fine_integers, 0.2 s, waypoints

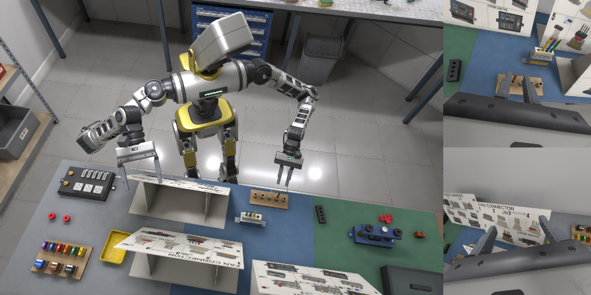R 454 -331 419, 82 -4 -57, -5 -100 0, 89. L 469 193 136, 65 -43 -63, -55 -83 0, 24. Base. Camera 895 -248 1229, -51 19 -84, 31 95 3
45444,-33069,41943,27633,-663,14431,8879,46898,19306,13627,25188,-7533,11993,2389,0,0,0

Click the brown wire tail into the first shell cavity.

45448,-33065,41942,27633,-663,14431,8879,47307,18994,12153,25183,-7549,11982,2389,-12,-1,0
